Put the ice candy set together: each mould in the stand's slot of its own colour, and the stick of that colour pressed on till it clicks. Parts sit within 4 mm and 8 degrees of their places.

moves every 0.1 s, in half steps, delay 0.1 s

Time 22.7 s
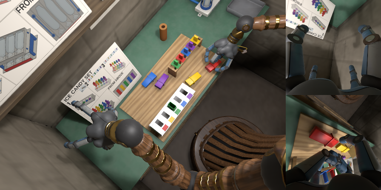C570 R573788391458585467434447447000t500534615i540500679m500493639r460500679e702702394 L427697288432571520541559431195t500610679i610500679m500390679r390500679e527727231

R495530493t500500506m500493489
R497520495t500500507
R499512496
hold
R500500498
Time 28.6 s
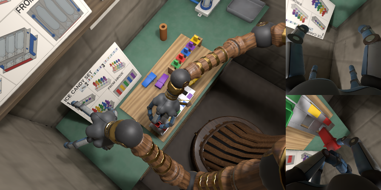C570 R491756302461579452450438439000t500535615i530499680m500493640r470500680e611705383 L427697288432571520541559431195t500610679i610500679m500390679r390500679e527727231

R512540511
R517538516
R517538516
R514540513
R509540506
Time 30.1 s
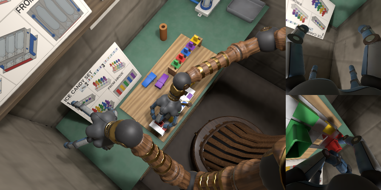C570 R494774306462579452450438439000t500535615i536500679m500493640r463500679e617710380 L427698288432571520541559431195t500610679i610500679m500390679r390500679e527727231

Ri510500501r490500501
Rt500500507i511500501m500493489r489500501
Ri511500500r489500500
Ri511500500r489500500
Ri511500500r489500500
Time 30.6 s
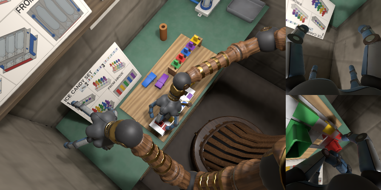C570 R494774306462579452450438439000t500535615i552500680m500493639r448500679e617710380 L427698288432571520541559431195t500610679i610500679m500390679r390500679e527727231

Ri512500500r488500500
Rt500499505i512500499r488500499
Ri510500499r491500499
R504496501
R507476506t500499506
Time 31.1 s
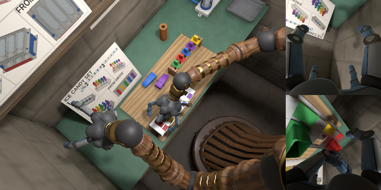C570 R494773306462579452450438439000t500535615i569500679m500493639r431500679e617710381 L427698288432571520541559431195t500610679i610500679m500390679r390500679e527727231

R512456511500502498500r499500500e502486521
R512446519501508494500t500500507e497482524
R509446524502516490500e494484519
R503456531503524486500
R497468542504530482500t500499507
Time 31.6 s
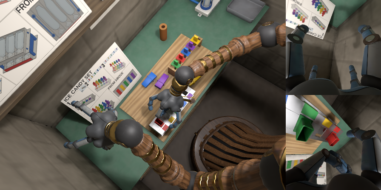C570 R496761312462582458439443445000t500535615i570500679m500493638r431500679e617707385 L427697288432571520541559431195t500610679i610500679m500390679r390500679e527727231

R493482552504532482500
R490490555503534484500
R491496553503534484500
R490498555503534486500
R488504555504534489500m500493490e485488503
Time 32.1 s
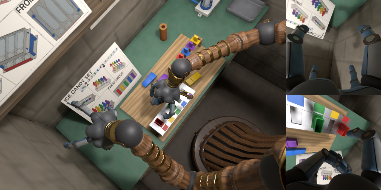C570 R493759327464589472416456468000t500535615i570500679m500492638r431500679e615705386 L427698288432571520541559431195t500610679i610500679m500390679r390500679e527727231

R488508555506536489500
R489508553506536489500
R489510551504536491500
R489512553506536493500
R489516553506536493500
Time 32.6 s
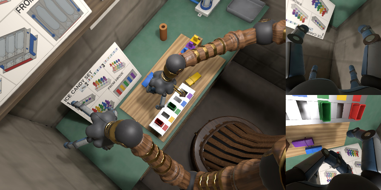C570 R489762343466593488406465497000t500535614i570500679m500492637r431500679e611703385 L427698288432571520541559431195t500610679i610500679m500390679r390500679e527727231

R487516550505536495500
R487518550507536497500e483494492
R487520550507538497500e483494492
R488522548506538499500e482496488
R490526547508536500500
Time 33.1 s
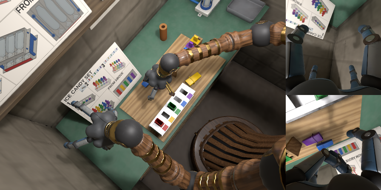C570 R484768358468595504410469529000t500535614i570500679m500492638r431500679e607703383 L427698288432571520541559431195t500610679i610500679m500390679r390500679e527727231

R488528545508536502500
R489530543507536504500
R489534541507536504500
R491536533507534504500
R493536523507528506500
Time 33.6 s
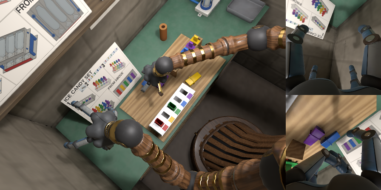C570 R481776369471594519423465553000t500535615i570500679m500492638r431500679e604703378 L427698288432571520541559431195t500610679i610500679m500390679r390500679e527727231

R495530515505522505500
R498522508503516505500
R502510500503508503500
hold
hold
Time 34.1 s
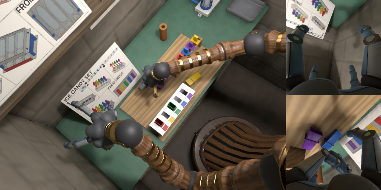C570 R479783372472592527433461564000t500535614i570500679m500492638r431500679e601704373 L427698288432571520541559431195t500610679i610500679m500390679r390500679e527727231

R502498500
R502500500
R499508504
R499518506500502502500
R498528508e489494496
R497536505
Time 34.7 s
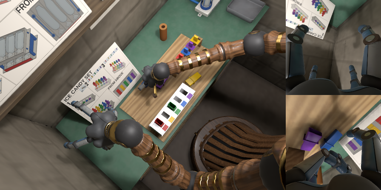C570 R479785373472592527434461564000t500535614i570500679m500492637r431500679e601704373 L427698288432571520541559431195t500610679i610500679m500390679r390500679e527727231

R497534503
R500530502
R502518502
R502510500
R502504500
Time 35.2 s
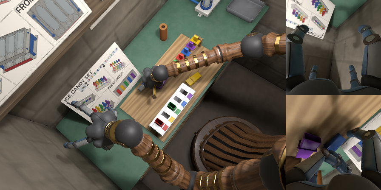C570 R478794374472592527434461564000t500535614i570500679m500492638r431500679e598704370 L427698288432571520541559431195t500610679i610500679m500390679r390500679e527727231

hold
hold
hold
Ri487500500r512500500
hold
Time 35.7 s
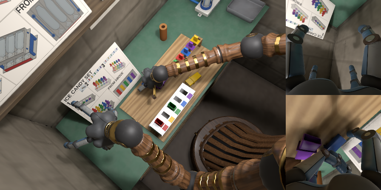C570 R477795374472592527434461564000t500535615i570500679m500492638r431500679e598704370 L427698288432571520541559431195t500610679i610500679m500390679r390500679e527727231

Ri488500500r512500500
Ri491500500r509500500
Ri493500500r508500500
Ri489501500r511499500
Ri488501499r512499499
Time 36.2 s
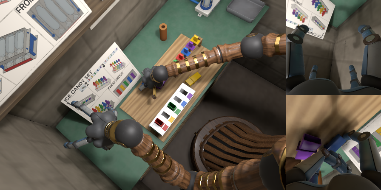C570 R477794374472592527434461564000t500535615i556500679m500492638r445501679e598704370 L427697288432571520541559431195t500610679i610500679m500390679r390500679e527727231

Ri487500498r513498498
Ri484500496r514498497
Ri484499496r514498496
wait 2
R504484501
R502468498
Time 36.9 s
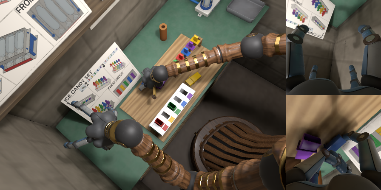C570 R477794374472592527434461564000t500535615i555500680m500492639r447500679e598704370 L427698288432571520541559431195t500610679i610500679m500390679r390500679e527727231

R500454490
R497446475
R492448459e480484500
R487458446
R485472435
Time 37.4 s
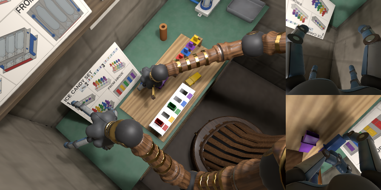C570 R476783369471592527434461564000t500535615i555500680m500493639r446498679e598703372 L427697288432571520541559431195t500610679i610500679m500390679r390500679e527727231

R484482431
R484494431
R484504431
R486516432
R487528438
